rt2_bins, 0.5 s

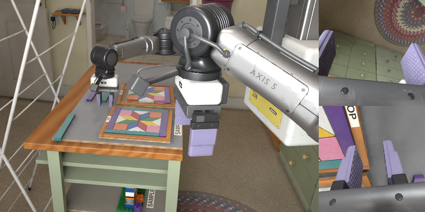R 565 -285 927, 0 0 -100, 99 -17 0, 32. L 419 368 1156, 0 0 -100, 0 -100 0, 94. Base. Camera 563 834 1419, -16 -90 -41, -99 16 5

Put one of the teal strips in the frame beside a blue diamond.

0 205 174 121 128 129 126 169 128 128 128 128 128 128 0 128 128 128
